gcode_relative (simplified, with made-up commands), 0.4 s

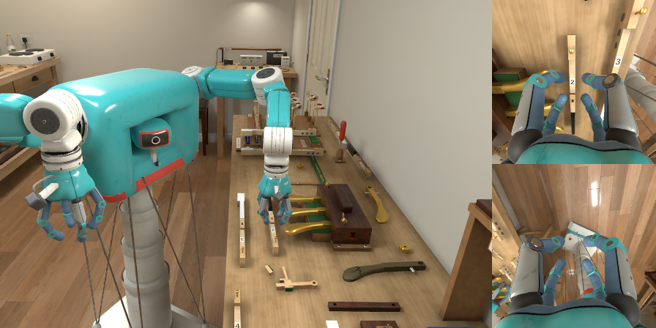R 305 -439 1069, -1 0 -100, -94 35 1, 42, tips 0 -27 123, 27 0 123, 0 28 123, -27 0 123. L 501 -7 926, 1 0 -100, -26 -97 0, 37, tips 0 25 123, 25 0 123, 0 -25 123, -25 0 123. Base. Camera 845 -792 1460, -44 80 -41, 87 49 2

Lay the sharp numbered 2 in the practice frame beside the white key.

T1 G91 G1 X0.0 Y0.0 Z0.0 A0.0 B0.0 C0.0 S41.6
T2 G91 G1 X1.6 Y0.5 Z-10.4 A-0.6 B-0.2 C0.0 S36.8
